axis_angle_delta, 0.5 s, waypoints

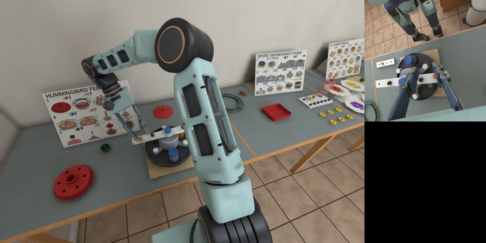R 455 145 237, -34 -28 -90, -9 96 -26, 40. Base. Camera -3 110 727, 67 -22 -71, -31 -95 0

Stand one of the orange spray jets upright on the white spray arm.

position: 0.3 -0.6 0.1; rotation: 0.18 0.20 -0.96 23.1; gripper: 3.7
base: 0.0 0.0 0.0
